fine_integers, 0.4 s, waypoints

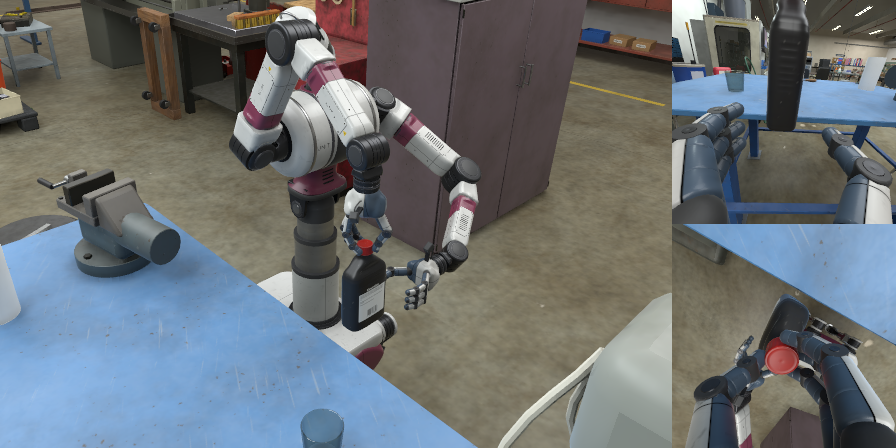R 479 -242 1157, 0 0 -100, -85 -52 0, 33, tips 0 -28 144, 23 5 146, 0 22 146, -23 8 147. L 483 -122 971, -3 -100 0, -100 3 0, 90, tips 0 54 145, 23 -53 147, 0 -53 147, -23 -53 147. Camera 1288 -1098 1902, -63 59 -51, 68 73 1
47876,-24154,115716,27427,-15307,57,3253,0,-2788,14408,2303,507,14599,0,2234,14618,-2303,764,14655,48312,-12243,97122,11911,-12234,11883,8977,0,5437,14479,2303,-5311,14698,0,-5310,14697,-2303,-5309,14697

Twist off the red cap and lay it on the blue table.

47882,-24106,116025,27453,-15327,94,1754,0,389,13020,2303,-801,13991,0,337,13921,-2303,-1179,13601,48259,-13462,97216,11911,-12235,11885,8158,0,4837,14479,2303,-4611,14698,0,-4610,14697,-2303,-4609,14697
